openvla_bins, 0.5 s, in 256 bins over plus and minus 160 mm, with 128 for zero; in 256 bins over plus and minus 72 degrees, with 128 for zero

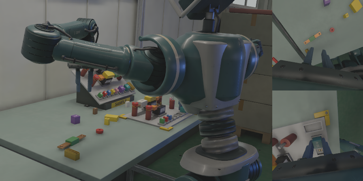R 230 86 1589, -6 97 24, 84 18 -51, 27. L -182 -8 1155, -6 97 23, 95 -1 30, 28. Base. Camera 480, 7 -97 -24

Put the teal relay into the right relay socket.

127 127 128 128 128 128 97 128 128 128 128 128 128 64 128 128 128
